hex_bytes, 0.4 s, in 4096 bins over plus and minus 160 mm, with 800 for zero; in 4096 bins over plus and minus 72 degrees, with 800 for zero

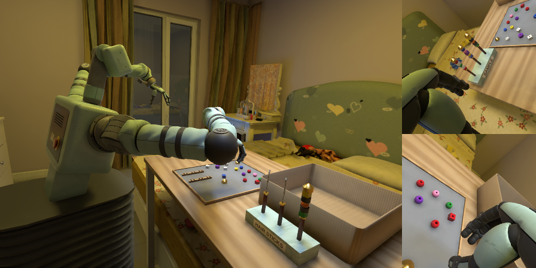R 150 303 839, 0 100 -1, 99 0 12, 28, tips 13 19 104, 17 60 105, 3 60 106. L -238 132 1265, 0 100 0, -100 0 -4, 81, tips 13 10 103, 18 -89 104, 3 -90 105. Base. Camera 1209, 1 23 97, 100 -5 0

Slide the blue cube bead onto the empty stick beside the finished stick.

B45740ADD800800800A568008008008008008008008008007FD804801800800800000800800800800800800800800800800800800
